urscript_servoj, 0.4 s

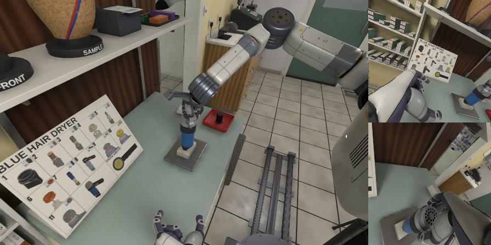R joints 107 13 -120 89 77 -87 128, 601 -95 208, 1 0 -100, 60 -80 1, 73, tips 15 3 124, 24 90 126, 6 91 125, -10 40 66, -22 39 59. L joints -46 70 28 131 65 -19 73, 449 278 233, 30 -81 -50, -94 -35 0, 52, tips 15 -1 124, 15 -92 125, 6 -43 75, -10 -40 66, -22 -39 59. Torso joints 799. Base. Camera 364 458 688, 32 -70 -64, -90 -44 3
servoj([1.8660, 0.2262, -2.0895, 1.5468, 1.3443, -1.5221, 2.2358]) # right
rq_move(62) # right
set_thumb([0.015, 0.003, 0.124]) # right
set_index([0.024, 0.090, 0.126]) # right
set_middle([0.006, 0.091, 0.125]) # right
set_ring([-0.010, 0.040, 0.066]) # right
set_little([-0.022, 0.039, 0.059]) # right
servoj([-0.7979, 1.2151, 0.4946, 2.2851, 1.1357, -0.3265, 1.2719]) # left
rq_move(118) # left
set_thumb([0.015, -0.001, 0.124]) # left
set_index([0.015, -0.092, 0.125]) # left
set_middle([0.006, -0.043, 0.075]) # left
set_ring([-0.010, -0.040, 0.066]) # left
set_little([-0.022, -0.039, 0.059]) # left
set_torso([0.799])
set_base([0.000, 0.000, 0.0000])

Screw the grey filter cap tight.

servoj([1.9288, 0.4837, -2.1441, 1.7980, 1.0838, -0.9902, 1.5552]) # right
set_middle([0.006, 0.091, 0.126]) # right
set_little([-0.021, 0.039, 0.059]) # right
servoj([-0.7989, 1.2148, 0.4996, 2.2872, 1.1374, -0.3305, 1.2726]) # left
rq_move(116) # left
set_middle([0.006, -0.043, 0.074]) # left
set_ring([-0.010, -0.041, 0.065]) # left
set_little([-0.021, -0.039, 0.060]) # left
set_torso([0.798])
set_base([0.000, 0.000, 0.0002])
